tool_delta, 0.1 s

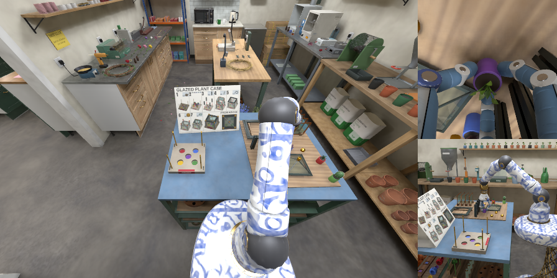R 379 667 482, -1 100 -1, -2 1 100, 29, tips 0 -22 147, 19 11 147, -20 12 146. Base. Head 0 49. Camera 1605, 0 75 66, 100 0 0

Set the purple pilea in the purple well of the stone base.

R500500494500500500485t500507497i490494496m508496497 B500500500 E499500
